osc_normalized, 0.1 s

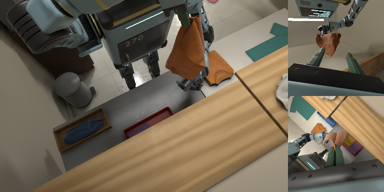R 345 5 693, 22 30 -93, 81 -58 1, 3. L 342 69 328, 0 -48 88, 24 -85 -46, 65. Base. Camera 610 -234 1045, -35 13 -93, 47 88 -6

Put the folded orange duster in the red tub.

[0.000, 0.000, 0.000, 0.000, 0.000, 0.000, 0.94, 0.027, -0.010, 0.017, -0.071, -0.002, 0.027, -0.18, 0.000, 0.000, 0.000]
